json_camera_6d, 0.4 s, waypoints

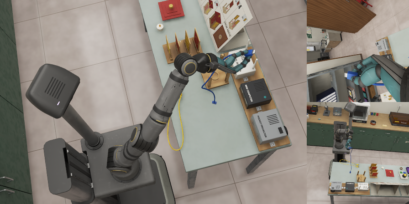R 313 -159 1187, 81 -58 -6, 49 61 62, 7, tips 13 29 104, 20 48 105, 5 49 106. Base. Camera 1705, -8 -36 -93
{"arm": {"position": [0.313, -0.159, 1.187], "rotation": [0.325, 0.533, -0.781, 0.486, 0.614, 0.621], "gripper": 0.007, "thumb": [0.013, 0.029, 0.104], "index": [0.020, 0.048, 0.105], "middle": [0.005, 0.049, 0.106]}, "base": [0.000, 0.000, 0.000]}

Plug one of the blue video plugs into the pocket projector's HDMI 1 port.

{"arm": {"position": [0.313, -0.159, 1.187], "rotation": [0.325, 0.534, -0.781, 0.486, 0.614, 0.622], "gripper": 0.000, "thumb": [0.014, 0.039, 0.101], "index": [0.019, 0.043, 0.104], "middle": [0.005, 0.043, 0.103]}, "base": [0.000, 0.000, 0.000]}
